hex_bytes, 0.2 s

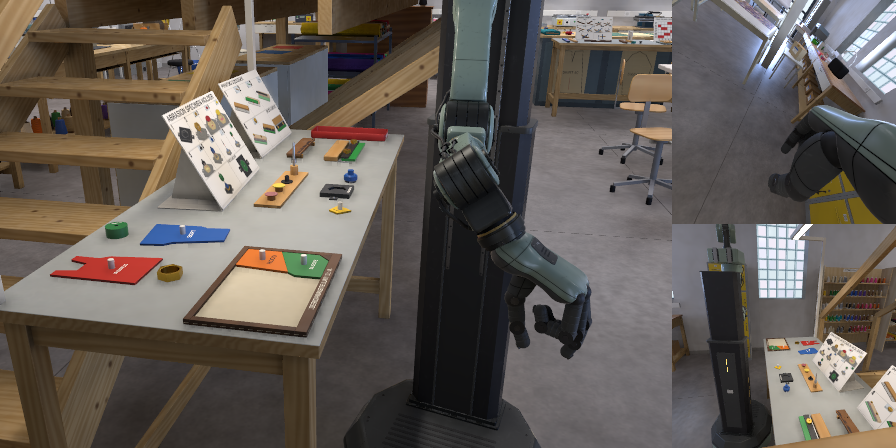R 297 463 735, 1 100 -3, 90 -2 -43, 24, tips 20 27 148, 20 86 150, 8 52 89, -13 48 79. Base. Camera 585, 0 36 93, 100 0 0

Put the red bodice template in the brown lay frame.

800800800800800800CB7800800800800800800800800800800800800A45800804
